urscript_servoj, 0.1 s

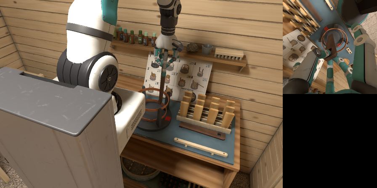R joints 9 21 115 2 45 -96, 527 -65 383, -1 2 -100, 6 100 2, 8, tips 0 -11 146, 89 -29 145, 7 11 145, -7 11 146, -100 -32 140. Torso joints 875. Base. Camera -260 -272 819, 73 31 -61, 38 -92 -1
servoj([0.1494, 0.3639, 2.0060, 0.0276, 0.7810, -1.6825])
rq_move(242)
set_thumb([0.000, -0.011, 0.146])
set_index([0.089, -0.029, 0.145])
set_middle([0.007, 0.011, 0.145])
set_ring([-0.007, 0.011, 0.146])
set_little([-0.100, -0.032, 0.140])
set_torso([0.875])
set_base([0.000, 0.000, 0.0000])

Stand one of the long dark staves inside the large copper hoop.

servoj([0.1558, 0.3947, 2.0105, 0.0266, 0.7390, -1.7414])
rq_move(233)
set_thumb([0.000, 0.017, 0.124])
set_index([0.090, -0.029, 0.145])
set_middle([-0.002, -0.012, 0.129])
set_ring([0.003, -0.015, 0.127])
set_base([0.000, 0.000, -0.0003])
